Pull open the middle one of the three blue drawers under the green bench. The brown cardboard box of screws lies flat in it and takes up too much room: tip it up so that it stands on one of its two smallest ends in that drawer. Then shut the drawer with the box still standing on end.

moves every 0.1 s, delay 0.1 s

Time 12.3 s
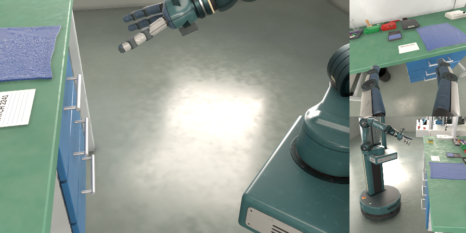C536 R481568406409542496498507600106t500437622i510562623m490562623e588530408

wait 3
Re500501494
hold
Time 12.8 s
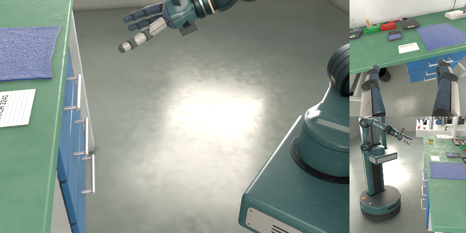C536 R481568406409542496498507600106t500437622i510562623m490562623e588531407

Rt500502500i500498500m500498500e500501492
R499502502501499500500t500511500i500489500m500489500
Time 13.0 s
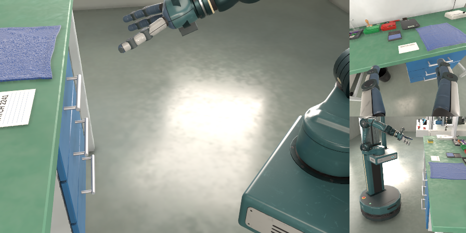C536 R481568406409542496498507600106t500437622i510562623m490562623e588531406

R498506504503498500500t500512500i500488500m500488500
R496512508505496499500t500511499i500489499m500489499
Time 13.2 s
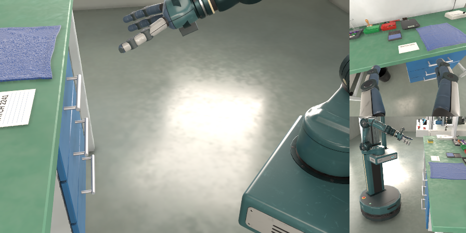C536 R481568406409542496498506600105t500440623i510559624m490559624e588531406

R495517510506494499500t500508499i500490499m500490499
R494521513508492499500t500506500i500489500m500489500e486503502
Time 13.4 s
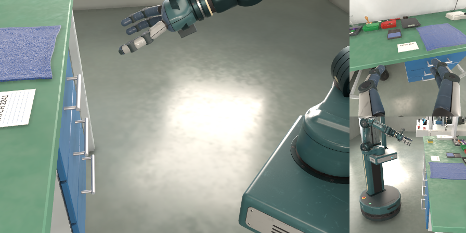C536 R480572408410544494494501600086t500449622i510549623m490549623e585531408

R493524516511491499500t500506500i500488500m500488500
R491528518512490499500t500506500i500488500m500488500
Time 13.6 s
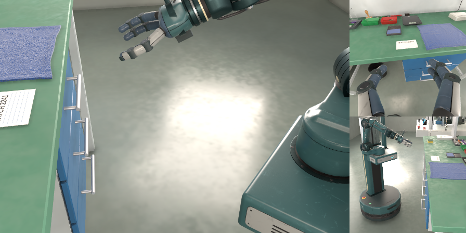C536 R479576410411545492489497599078t500452622i510545623m490545623e584531408

R491529519513490498500t500507500i500488500m500488500
R491530519513490498500t500508500i500488500m500488500
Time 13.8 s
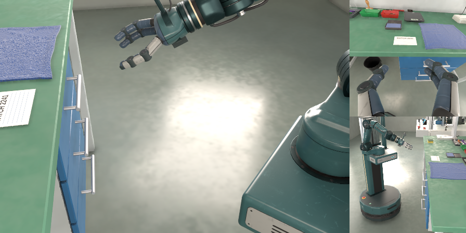C536 R477582414412546489482488598068t500455622i510538623m490538623e579533409

R491530519513489498500t500508500i500488500m500488500
R491529519513489498500t500509500i500490500m500490500
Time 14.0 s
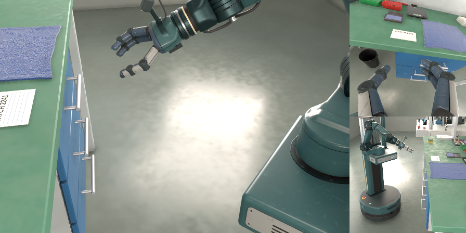C536 R475590419414550486472477593054t500461622i510529623m490529623e571537413

R491529519513490498500t500509500i500495500m500495500
R491530519512490498500t500511500i500496500m500496500
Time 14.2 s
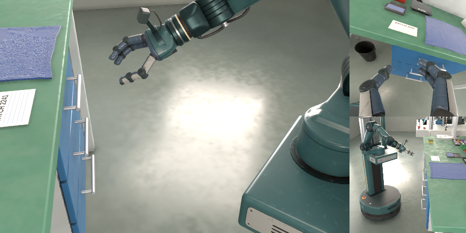C536 R473595422416552484465470589046t500464622i510525623m490525623e569538415

R492530518512490498500i500499500m500499500
R492529518513490498500t500504499i500495499m500495499
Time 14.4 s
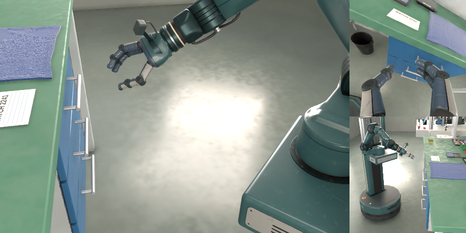C536 R471604428418555482456461581036t500472622i510522623m490522623e561543420

R491529518513490498500t500502500i500499500m500499500
R491529518512490498500t500504499i500497499m500497499
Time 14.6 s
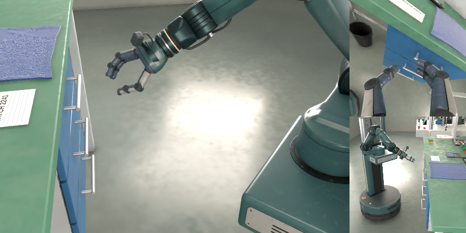C536 R469610432421558481449454573031t500474622i510520623m490520623e557547424

R492529519512490498500t500511497i500494498m500494498e478516518
R492529518513489498500t500501500i500499500m500499500
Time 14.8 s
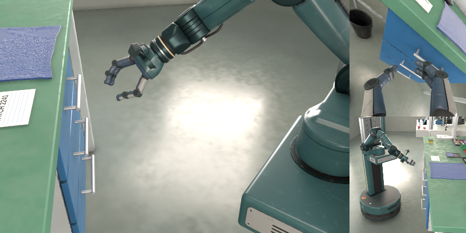C536 R467617436423561481443449564029t500476622i510519623m490519623e552551428

R491529517513490498500t500506499i500496499m500496499
R491528517513490499500t500497501i500504501m500504501
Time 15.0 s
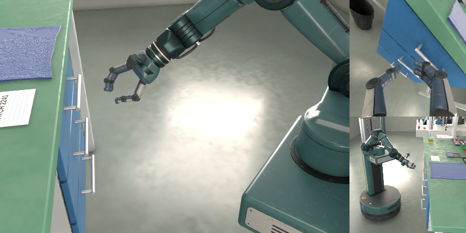C536 R465624440426564480437444553023t500480621i510517622m490517622e548555431

R490528517513490499500t500498501
R488529516513490498500t500497501i500504501m500504501
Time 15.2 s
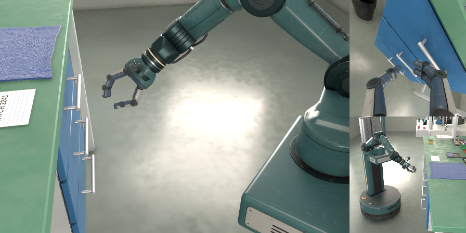C536 R463629443428566480433441545021t500481621i510517622m490517622e546557432

R486529514513490498500
R485528513512490498500
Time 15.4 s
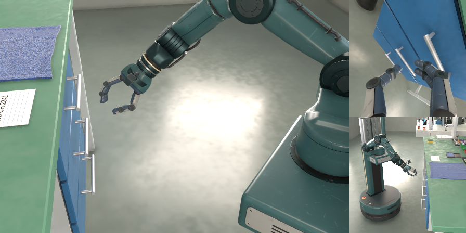C536 R461636446430569481429438533027t500479622i510520623m490520623e541562435

R484527512512490498500
R482527511513490498500
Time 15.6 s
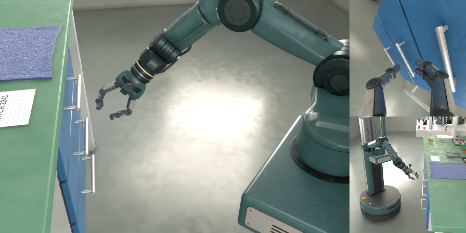C536 R456644450434573482425436519028t500478622i510520623m490520623e534570439

R482528511513490498500
R482527510512491499500
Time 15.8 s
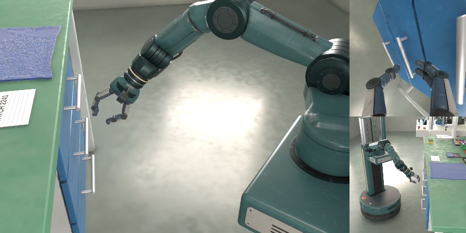C536 R452650453436575484423436506028t500478622i510520623m490520623e529575440

R483526508511492499500
R484524506509494499500
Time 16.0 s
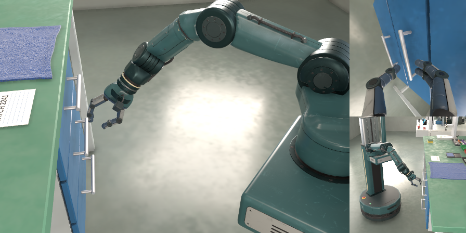C536 R448656455438577486423437495028t500478622i510520623m490520623e524581441

R484522503506496499500
R486520500503498500500
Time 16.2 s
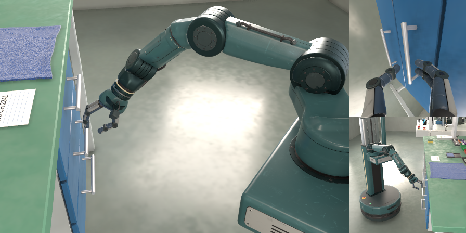C536 R445661456439578488422438489028t500478622i510520623m490520623e522583441

R488516499
R490512498501500500500t500504500i500496500m500496500
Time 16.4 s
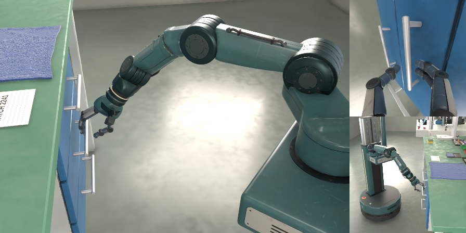C536 R441666456440579488422438486028t500478622i510520623m490520623e517590441

R493508498
R497504499t500504500i500496500m500496500
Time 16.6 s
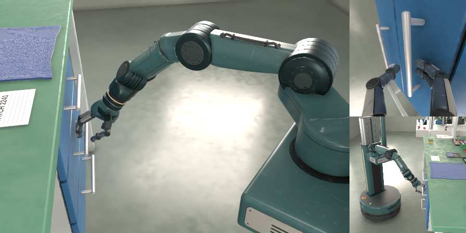C536 R439668456440579488422439486027t500479622i510520623m490520623e516591440

Rt500504500i500496500m500496500
Rt500504500i500496500m500496500
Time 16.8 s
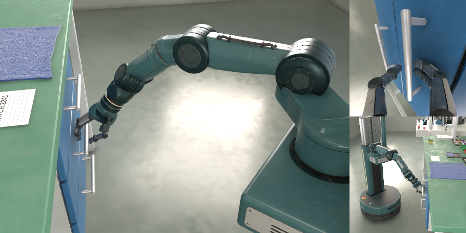C536 R438670456440579489422439486020t500482622i510517623m490517623e515592440

R500499500t500504500i500496500m500496500
Rt500504500i500496500m500496500
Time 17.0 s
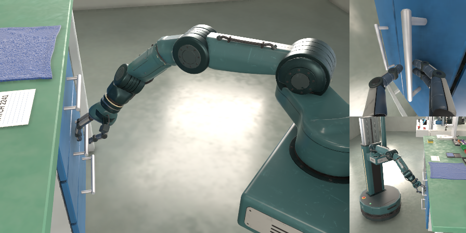C536 R438670456440579489422439486016t500485622i510514623m490514623e515592440

Rt500504500i500496500m500496500
Rt500504500i500496500m500496500
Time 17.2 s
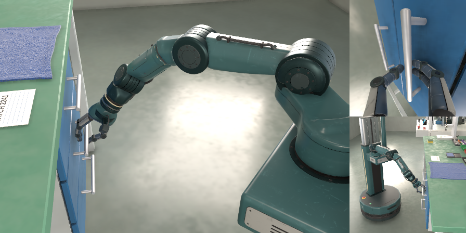C536 R438670456440579489422439486011t500487622i510512623m490512623e515592440

Rt500504500i500495500m500495500
R502498500t500504500i500495500m500495500
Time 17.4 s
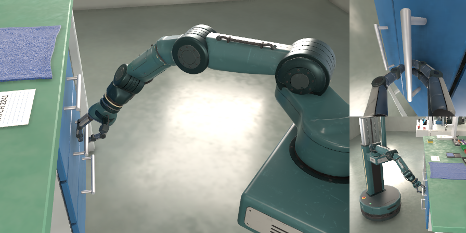C536 R438670456440579489422439486007t500489622i510510623m490510623e515592440

Rt500504500i500495500m500495500
Rt500504500i500495500m500495500
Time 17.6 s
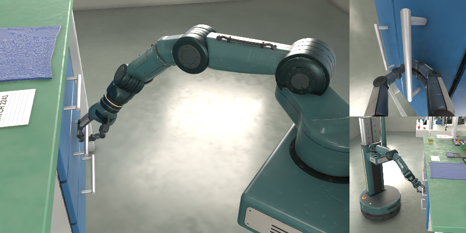C536 R438669456440579489422439486002t500491622i510507623m490507623e515592440

Rt500504500i500496500m500496500
Rt500503499i500497499m500497499
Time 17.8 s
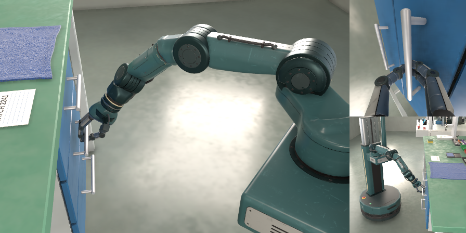C536 R438669456440579489422439486000t500493622i510505623m490505623e515592440

Rt500509495i500493496m500493496
R504499500t500515491i500488493m500488493
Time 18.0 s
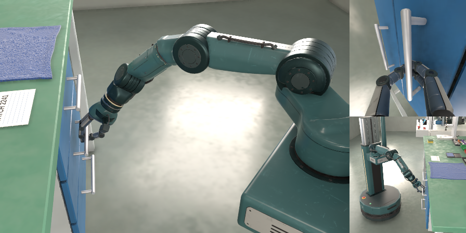C536 R438670456440579489422439486000t500495622i510504623m490504623e515592440

R509499501t500515491i500488493m500488493
R517498503i500488494m500488494
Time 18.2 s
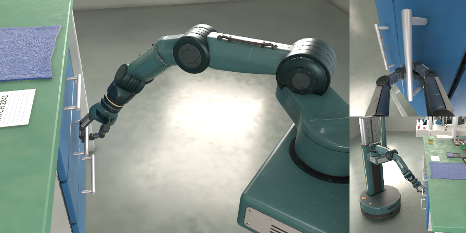C536 R439670456440579489422439486000t500497620i510503622m490503622e515592440

R525498504t500512493
R533498506
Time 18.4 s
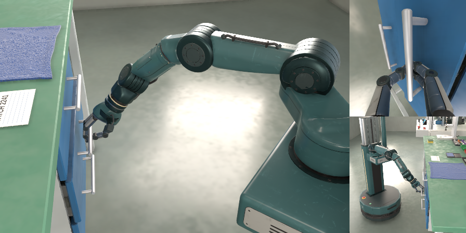C536 R442670456440579489422439486000t500497620i510503622m490503622e518591441

R540497507
R546497508
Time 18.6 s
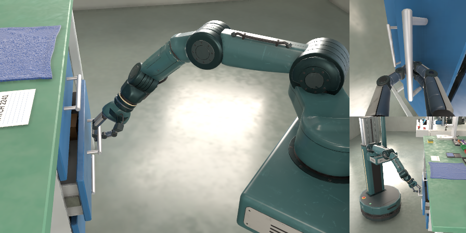C536 R452670458440579489422439486000t500497620i510503622m490503622e526589442

R549498509
R551497509
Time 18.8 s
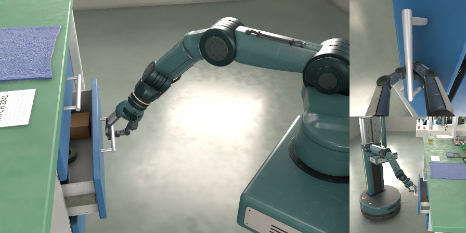C536 R462670460440579489422439486000t500497620i510503622m490503622e534588443

R552497509
R552497509
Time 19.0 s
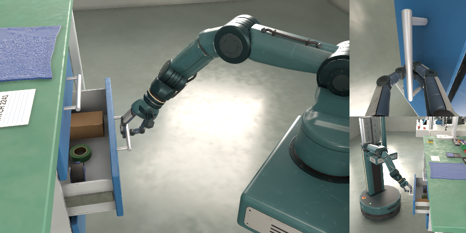C536 R470670461440579489422439486000t500497620i510503622m490503622e539587443

R551497509
R551497509
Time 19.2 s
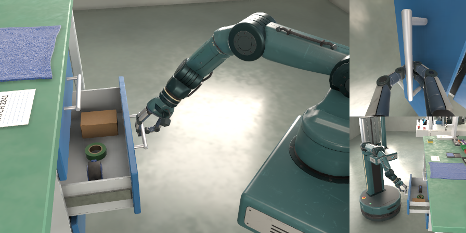C536 R483670464440579489422439486000t500497620i510503622m490503622e550586443

R551497509
R551497510
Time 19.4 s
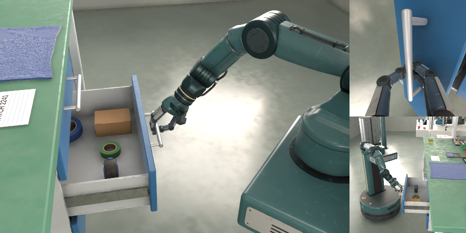C536 R494670466440579489422439486000t500497620i510503622m490503622e558584443

R551497510
R551497509
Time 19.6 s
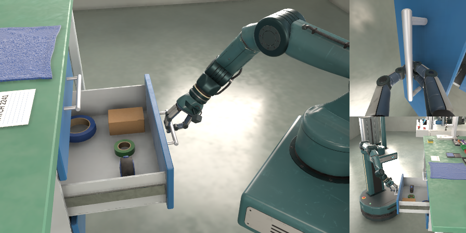C536 R501670467440579489422439486000t500497620i510503622m490503622e561584444

R551497509
R548497509
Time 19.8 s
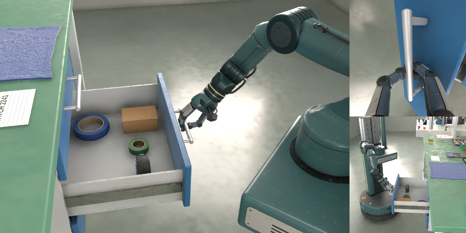C536 R512670469440579489422439486000t500497620i510503622m490503622e568583444

R544497508i500487493m500487493
R536497507
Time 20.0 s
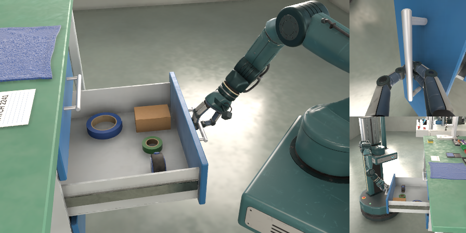C536 R524670471439579489422438486000t500497620i510502622m490502622e575579448

R529497505
R521497504i500489494m500489494
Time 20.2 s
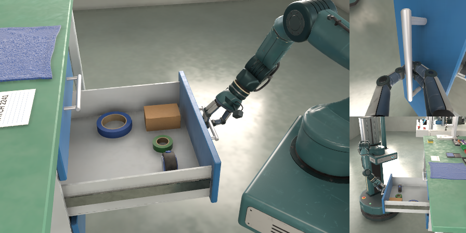C536 R530670473439579489422438486000t500497620i510502622m490502622e579578449

R514497503t500512493
R508497501e493483521
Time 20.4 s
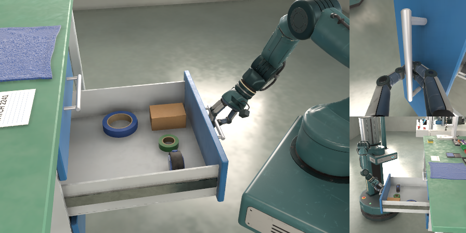C536 R532670473440579488422438486000t500497620i510502622m490502622e580577450

Re491482521
hold
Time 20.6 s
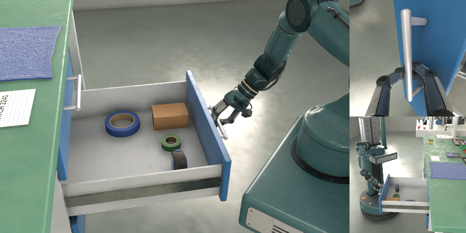C536 R534670473440579488422438486000t500497621i510501622m490501622e578574455

hold
Rt500510495i500492496m500492496
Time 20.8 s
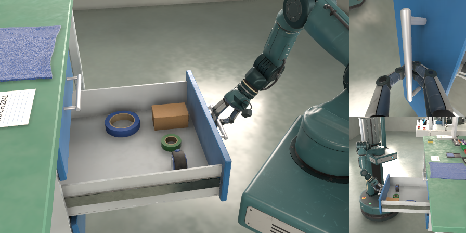C536 R534670473440579489422439486000t500496621i510501622m490501622e578573455

Rt500504498i500497498m500497498
Rt500499500i500501500m500501500
Rt500498500i500502500m500502500
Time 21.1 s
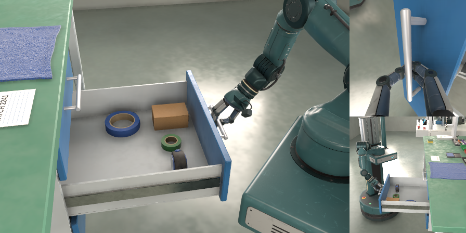C536 R534670473440579488422439486000t500496621i510502622m490502622e578573455

Rt500497500i500503500m500503500
Rt500497500i500504500m500504500
